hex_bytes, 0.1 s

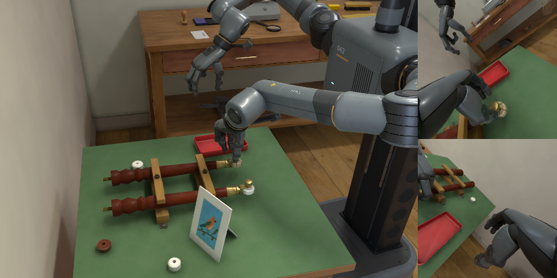R -7 571 1160, -1 100 0, -91 -1 -41, 61, tips 17 8 124, 27 86 125, 6 85 124, -13 41 66. L 65 649 922, -1 100 0, 32 0 -95, 36, tips 17 -18 124, 26 -70 124, 6 -70 124, -13 -40 67. Base. Camera 1422, 0 55 83, 100 0 0

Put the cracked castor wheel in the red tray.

8008008008008008005B880080080080080080080080080080080080081880A800800800800C917FF7F2800800800800800800800800800800800800800
